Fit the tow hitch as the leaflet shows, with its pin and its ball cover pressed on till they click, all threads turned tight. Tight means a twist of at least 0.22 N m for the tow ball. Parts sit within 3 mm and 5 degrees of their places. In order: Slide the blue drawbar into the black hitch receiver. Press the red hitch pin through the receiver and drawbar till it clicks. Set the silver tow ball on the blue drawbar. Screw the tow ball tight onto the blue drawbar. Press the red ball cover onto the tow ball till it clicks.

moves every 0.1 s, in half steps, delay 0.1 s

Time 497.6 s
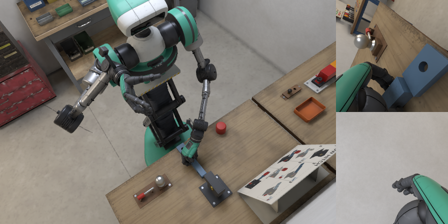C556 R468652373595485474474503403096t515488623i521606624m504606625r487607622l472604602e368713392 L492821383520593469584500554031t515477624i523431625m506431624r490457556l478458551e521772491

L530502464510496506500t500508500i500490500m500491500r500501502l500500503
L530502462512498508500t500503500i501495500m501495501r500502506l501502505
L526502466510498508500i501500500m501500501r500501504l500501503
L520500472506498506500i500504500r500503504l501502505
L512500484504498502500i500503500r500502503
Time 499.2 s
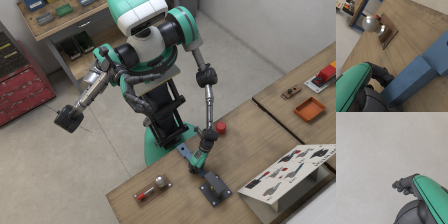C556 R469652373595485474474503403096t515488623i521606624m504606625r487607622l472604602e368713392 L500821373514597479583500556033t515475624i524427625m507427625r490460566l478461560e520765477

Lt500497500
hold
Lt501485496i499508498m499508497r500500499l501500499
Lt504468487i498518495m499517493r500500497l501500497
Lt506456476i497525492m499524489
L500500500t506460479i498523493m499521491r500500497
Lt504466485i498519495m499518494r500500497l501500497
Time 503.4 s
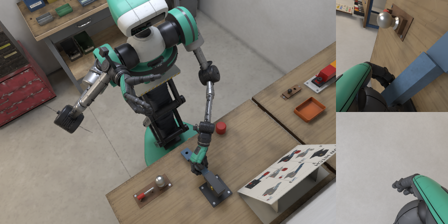C556 R469653373595486474474503403096t515488623i521606624m504606625r487607622l472604602e368713392 L505807366531583454582500557032t516474624i525427625m507427625r490458556l478458551e524767482

L462502552t499517500i499486500m499486500r500502506l500501504e506518542
L460504554502502502500t499515500i499487500m499487500l501502506e506518542
L462508554t500509500i499494500m499493500
L464512554i499499500m500499500r500500502l500500502
L466514552502502500500m500502500r500500502l500500502
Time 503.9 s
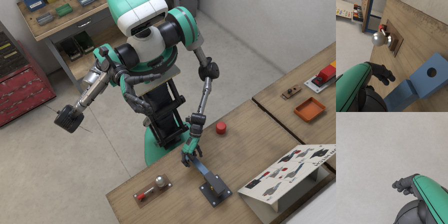C556 R469652373595486474474503403096t515488623i521606624m504606625r487607622l472604602e368714392 L495808380530583454583501556067t515493624i524411626m506410625r490460562l478460558e524772493

L466518552t500495500i500502500m500503500r500500504l501501502
L468524550502502502500i500504500m500505500l501501502
L472534542i500504500m500505500
L484542522i500504500m500505500
L496546506t500496500i500501500m500502500r500500499
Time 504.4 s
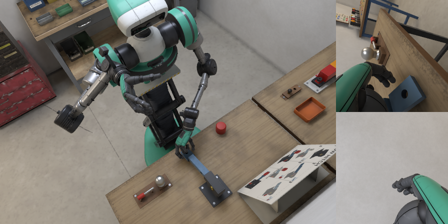C556 R469652373595485474474503403096t515488623i521606624m504606625r487607622l472604602e369714392 L487815393529584455584501555058t515489624i524416626m506416625r490460566l479461560e522776504

L502530498t500487499i500505500m500505499r500500498l500500498
L500510498t499500500i500501500m500501500r500499500l500500499
L500500500t500504500i500501500r500500501l500500501
Lt500502501i500502500m500502501l500500501
Lt500501500i500505500m500505500
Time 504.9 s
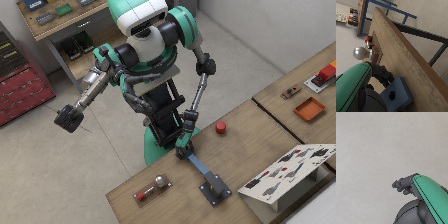C556 R469652373595485474474503403096t515488623i521606624m504606625r487607622l472604602e369714392 L487821393529584455584501555053t515487624i524419626m506419625r490460566l479461560e521776505

hold
Li500505500m500505500
Li500505500m500501500
Lt500494499i500503499m500503499r500500499
Lt501478497i499510498m500510497r500500498l501500498
Lt503462490i498518496m499518494r500500497l501500497
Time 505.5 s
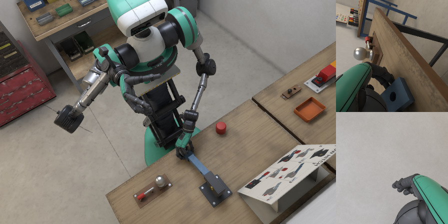C556 R468652373595485474474503403096t515488623i521606624m504606625r487607622l472604602e368714392 L486821393529584455584501555045t515484624i524424625m506424625r490460566l478461560e521776505

Lt505453482i497525493m499524491r500500497
Lt505455482r500500497l501500497
Lt505453480i498528492m499527490r500500497
Li498528492r500500497l501499498
Lr500500497l500500498
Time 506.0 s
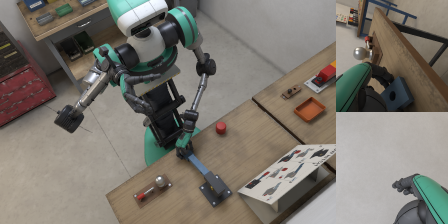C556 R469652373595485474474503403096t515488623i521606624m504606625r487607622l472604602e369714392 L487821393529584455584500555041t515481624i524425625m507425625r490460561l479461555e521776505

L500496500502502502500
L502478500510502506500r500499497l500500498
L502458498516500512500
L502442494520500516500
L504438492524500516500m498526490r500499499l500499499
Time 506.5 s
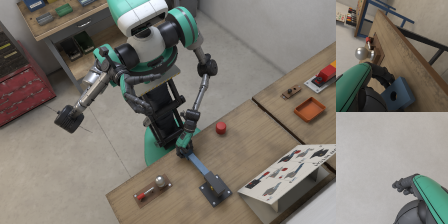C556 R469652373595486474474503403096t515488623i521606624m504606625r487607622l472604602e369714392 L487816393524590463584500555041t516481624i525425625m507425625r490460558l479460552e523775503

L506440488524500518500
L508448486522498516500
L506464490512498510500r499499499l500499499
hold
L500490498500500502500
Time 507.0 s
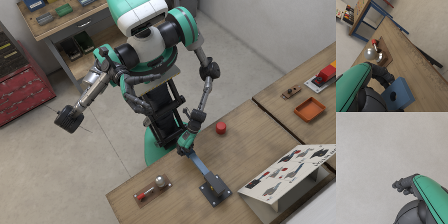C556 R469652373595486474474503403096t515488623i521606624m504606625r487607622l472604602e369714392 L487806392513597480584500555041t515482624i524425625m506425625r490458557l478459551e525771493

Lr500498499
hold
L502494498
L506492490
L512490480502498500500
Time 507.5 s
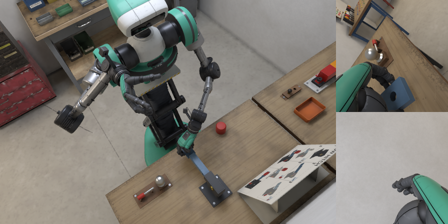C556 R469652373595485474474503403096t515488623i521606624m504606625r487607622l472604602e369714392 L488806392513597480584500554041t515482624i524425625m506425625r490457556l478459551e525771492

L520490468
L526492460e516474466
L530494456e516472466
L532494456
L528494460
